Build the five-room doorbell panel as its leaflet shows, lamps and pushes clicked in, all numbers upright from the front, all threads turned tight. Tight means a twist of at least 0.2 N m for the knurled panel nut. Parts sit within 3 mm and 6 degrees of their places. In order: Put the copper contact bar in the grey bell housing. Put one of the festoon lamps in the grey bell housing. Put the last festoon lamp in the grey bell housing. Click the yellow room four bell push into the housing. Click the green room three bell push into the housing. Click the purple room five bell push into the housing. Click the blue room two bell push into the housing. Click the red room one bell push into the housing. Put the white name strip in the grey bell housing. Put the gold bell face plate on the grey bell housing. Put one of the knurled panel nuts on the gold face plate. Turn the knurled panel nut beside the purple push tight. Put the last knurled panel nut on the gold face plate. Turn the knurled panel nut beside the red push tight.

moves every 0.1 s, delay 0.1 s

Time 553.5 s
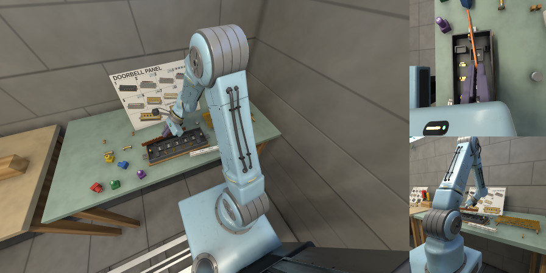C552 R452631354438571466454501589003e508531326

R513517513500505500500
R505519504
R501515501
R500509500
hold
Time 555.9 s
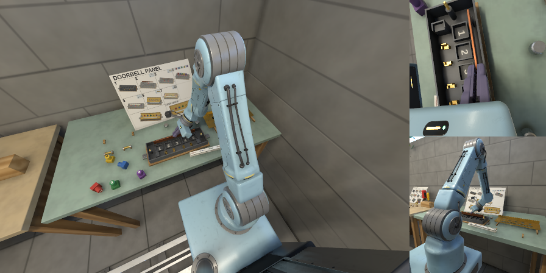C552 R460642361436572473462501593003e509536334

R499502500500500500500
hold
R500501500500499500500
R500501500500499500500
R500501500500500500500
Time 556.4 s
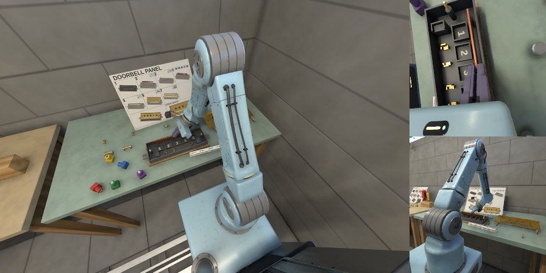C552 R459643361436572473461501592003e508537334

R501501500500501500500
R501502500
R501502500500500500500
hold
hold
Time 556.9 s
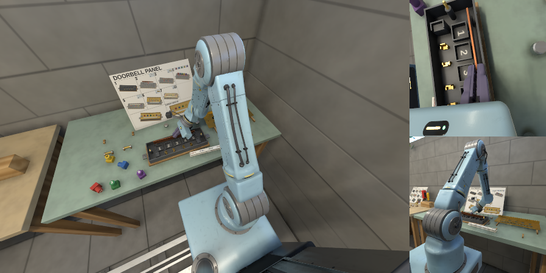C552 R460643361435571473462501592003e509537335

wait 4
R500499500
R500497500
R500495500
R500494500
R500495500
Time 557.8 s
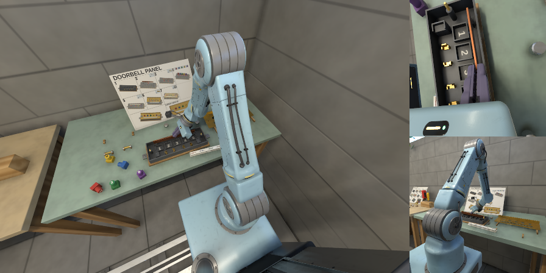C552 R460642361435571473462501592003e509536334

R500496500
hold
hold
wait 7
R500500501500500499500
R501500501500499497500
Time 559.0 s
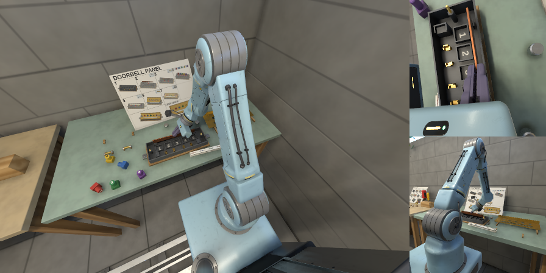C552 R460641361436571473462501592003e509536333

R502501501501499495500
R501502501502500496500
R500502500501500498500
R501502500
R500501501
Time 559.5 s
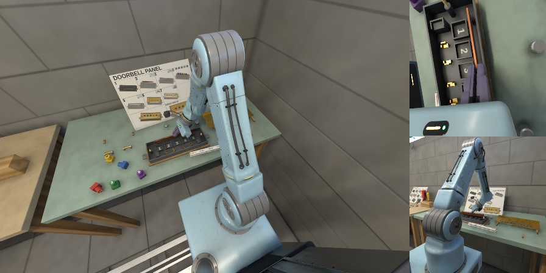C552 R460642361440575473461502592003e508535332

hold
R500500499
R499501498
R497501498
R497501499
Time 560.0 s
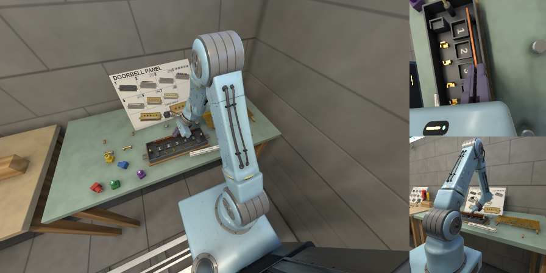C552 R459643361440575473461502592003e507536332

hold
R499501500500500501500
hold
R499501500
R499501499
R500502499499500501500
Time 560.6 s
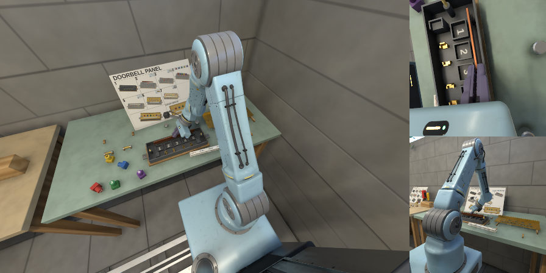C552 R459643361440575474461501592003e507536333

R500502500
R501502501
hold
hold
hold
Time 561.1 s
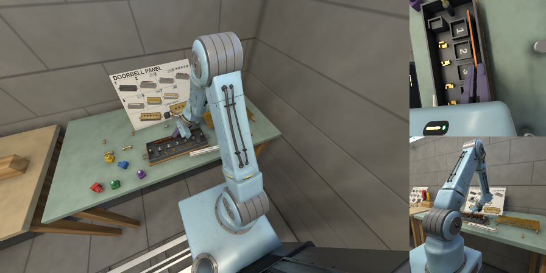C552 R460644361439575473461502592003e507536334

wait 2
R500499500500500501500
hold
R500497500
R500495500
R500495500
R500495500
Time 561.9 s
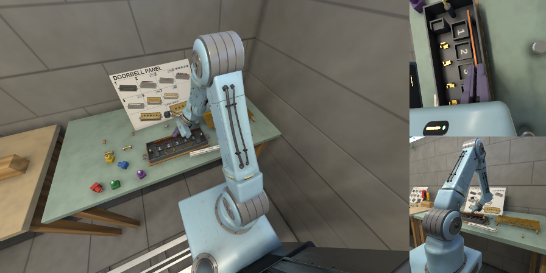C552 R460642361439574473461501592003e508536333

R500496500
R500497500
hold
hold
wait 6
R501500500499500501500
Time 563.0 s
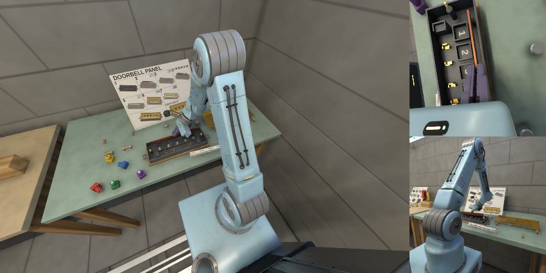C552 R460641361439574473461501592003e508535332

R502501500
R502501500500500501500
R501501500
R501501500
R500502500
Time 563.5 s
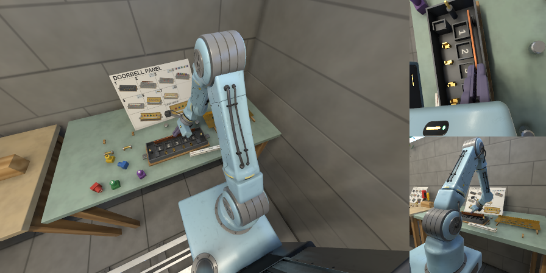C552 R460641361438573472461501592003e508536333

R500501501
R500501501
R500501499
R499501498
R497500498
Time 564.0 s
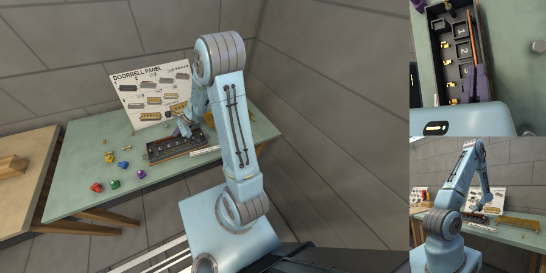C552 R460642361438573473461501592003e508536333

R496501499
R498501499500500501500
R499501500
hold
R499501500499500501500
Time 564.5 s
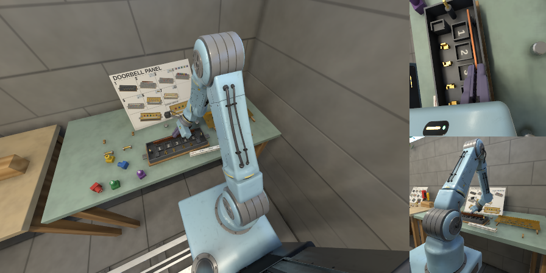C552 R459643361437573473461501592003e508536334

R499501499
R499501499
R500502500
R501502500
R501501500500500501500
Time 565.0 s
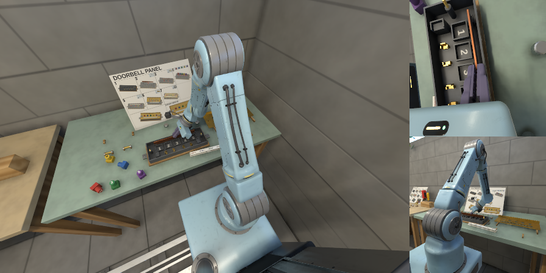C552 R460644361437572472461501592003e508537335

hold
hold
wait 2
R500501500500500499510
R500501500500500499506
hold
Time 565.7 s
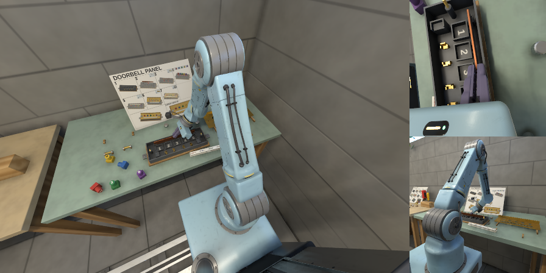C552 R460644361436572472461501592004e508537335

hold
R500500501
hold
R500496501
R499490500
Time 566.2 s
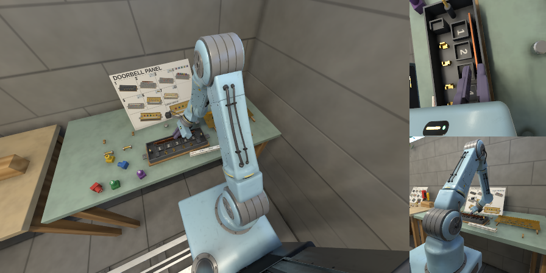C552 R460643361436572472461501592012e508537335

R496485499
R490484499
R479488497500500499500
R464496494501501497500
R451501493502501496500
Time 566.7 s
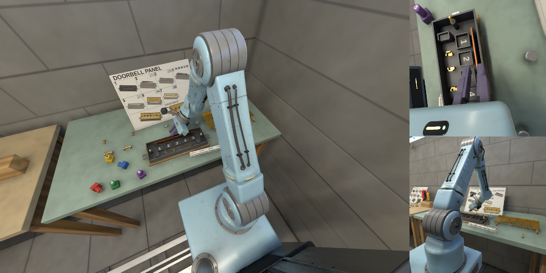C552 R455637360437572472461501592012e507534330

R444503492502501496500
R441503491502501496500
R440502491502501496500
R442503491502501496500
R447503492502501496500
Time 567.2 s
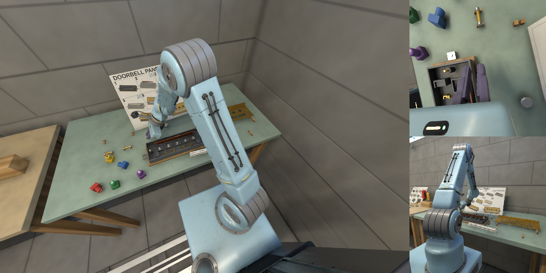C552 R424638356443578476463501593012e490538325

R458502494501501497500
R472501495501501498500
R486501498
R494500500
R499500501500500500500
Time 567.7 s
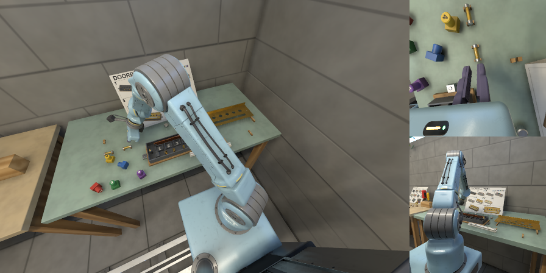C552 R405639353447582479464501593012e477544321

hold
hold
hold
R498503499500500500512
R496507499
R494512498500499500500
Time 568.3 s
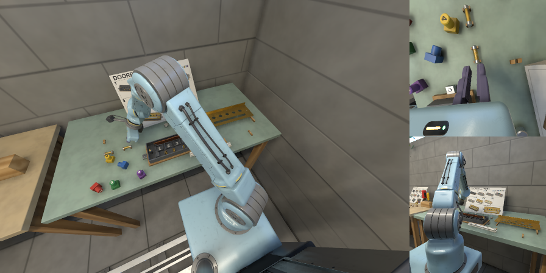C552 R404641352447582479464501593019e476545321

R492515498
R491516497501499500500
R491516497
R491516497
R491516497
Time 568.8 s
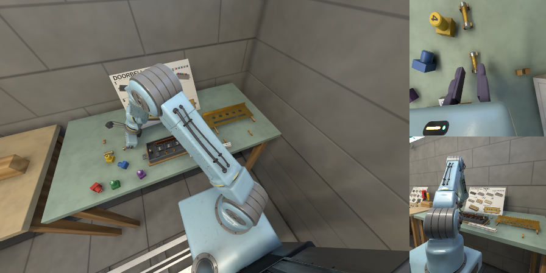C552 R399648351447582478463500593024e472549323

R493511497
R496506498
R499503498
hold
hold
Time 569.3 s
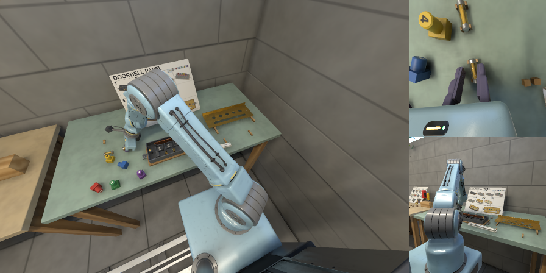C552 R397653349447582478463500593024e469553324

hold
hold
R500500500500500501476
hold
hold
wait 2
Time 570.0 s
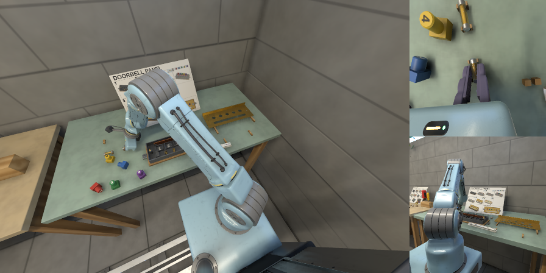C552 R397653349446582478463500593011e469553325

hold
R500497501
R500491500
R500481500500500500500
R501471500
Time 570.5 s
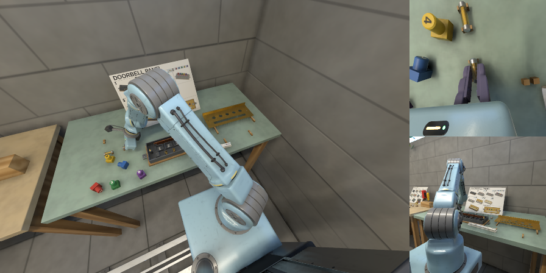C552 R397651349446582478463500593010e470552324

R507468499
R518471497
R532479495
R546490493e527477492
R555497492
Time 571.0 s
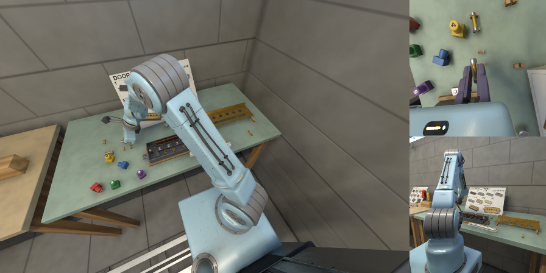C552 R408636348446582478463500593010e482539317

R560500491
R562501491
R562501491499499499500
R559501492
R552502493
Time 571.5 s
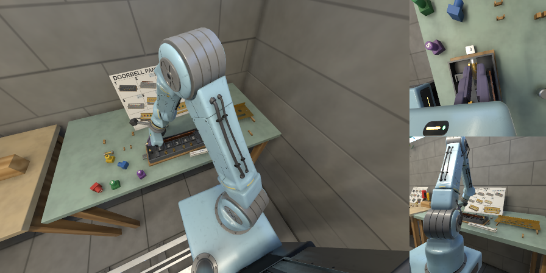C552 R437635344446582478462500593010e497530315

R538507494
R524514496
R511516499
R503514500
R501509500
